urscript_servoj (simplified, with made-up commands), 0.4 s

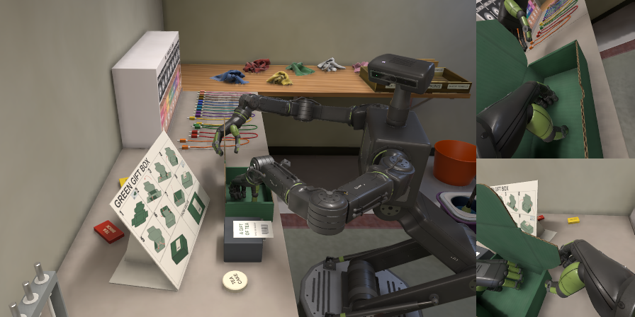R joints 80 25 -63 75 93 -59 41, 586 14 124, -28 65 -70, 94 32 -7, 40, tips 15 19 124, 21 74 125, 4 74 125, -12 75 122, -28 77 109. L joints 97 56 -99 110 89 -48 5, 482 162 17, 1 0 -100, -65 76 0, 55, tips 16 -10 124, 21 -81 125, 4 -80 125, -13 -79 122, -28 -82 109. Torso joints 237. Base. Camera 295 1264 804, 17 -86 -49, -98 -21 2
right: servoj([1.3914, 0.4446, -1.1064, 1.3087, 1.6145, -1.0227, 0.7141])
right: rq_move(148)
right: set_thumb([0.015, 0.019, 0.124])
right: set_index([0.021, 0.074, 0.125])
right: set_middle([0.004, 0.074, 0.125])
right: set_ring([-0.012, 0.075, 0.122])
right: set_little([-0.028, 0.077, 0.109])
left: servoj([1.6878, 0.9849, -1.7287, 1.9162, 1.5508, -0.8429, 0.0866])
left: rq_move(108)
left: set_thumb([0.016, -0.010, 0.124])
left: set_index([0.021, -0.081, 0.125])
left: set_middle([0.004, -0.080, 0.125])
left: set_ring([-0.013, -0.079, 0.122])
left: set_little([-0.028, -0.082, 0.109])
set_torso([0.237])
set_base([0.000, 0.000, 0.0000])

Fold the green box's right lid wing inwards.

right: servoj([1.3855, 0.4630, -1.1064, 1.3411, 1.6097, -1.0257, 0.7331])
left: servoj([1.6698, 0.9921, -1.7407, 1.9181, 1.5396, -0.8296, 0.0823])
left: rq_move(166)
left: set_thumb([0.016, -0.028, 0.123])
left: set_index([0.021, -0.073, 0.125])
left: set_middle([0.004, -0.077, 0.125])
left: set_ring([-0.013, -0.080, 0.122])
left: set_little([-0.028, -0.081, 0.109])
set_base([0.000, 0.000, 0.0007])
